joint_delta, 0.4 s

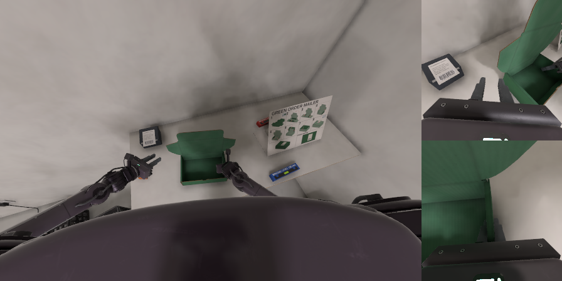R joints -3 21 -44 85 11 -49 39, 422 -116 822, 45 0 -89, 1 -100 0, 9. L joints -11 67 -40 104 3 4 46, 440 249 969, 68 -50 -54, -59 -80 0, 28. Torso joints 939. Base. Head -5 59. Camera 120 -5 1635, 51 -5 -86, -9 -100 0

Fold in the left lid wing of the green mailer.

R501501491492515513499491 L600389472339457698425472 B500500500 E499500
